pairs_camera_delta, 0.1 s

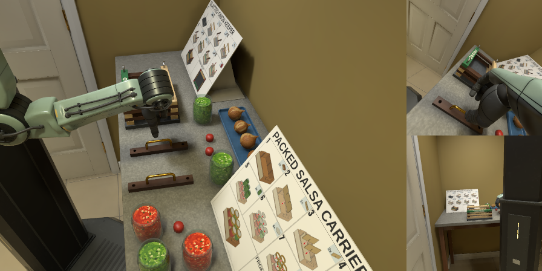R -154 -28 919, -1 72 69, -19 -68 70, 35, tips 19 29 149, 30 83 150, 8 83 150, -13 48 80. Base. Camera 711, 2 -73 -68

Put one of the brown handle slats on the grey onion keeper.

position x=-1 y=+14 z=+2 rotation rx=-0.9 ry=-2.1 rz=-1.4 thumb thumb_x=+0 thumb_y=+0 thumb_z=+0 index index_x=+0 index_y=+1 index_z=+0 middle middle_x=+0 middle_y=+0 middle_z=+0 ring ring_x=+0 ring_y=+0 ring_z=+0 | base forward=+0 left=+0 turn_left=+0.0
